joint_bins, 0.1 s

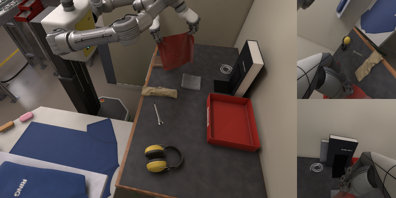R joints 104 28 -78 82 67 -83 111, 762 79 1278, 14 27 -95, 88 -47 0, 0, tips 17 45 135, 27 51 135, 7 54 137, -11 49 130. L joints 70 56 -49 132 74 -68 2, 563 60 1198, 36 4 -93, -13 99 -1, 0, tips 17 -40 135, 18 -55 135, 7 -52 136, -11 -51 131. Torso joints 803. Base. Camera 689 -902 1820, -12 61 -78, 98 19 -1

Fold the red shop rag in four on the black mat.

128 124 126 126 129 123 129 0 128 128 128 128 128 128 128 128 128 128 128 128 129 131 132 127 140 127 129 0 128 128 128 128 128 128 128 128 128 128 128 128 128 128 128 128
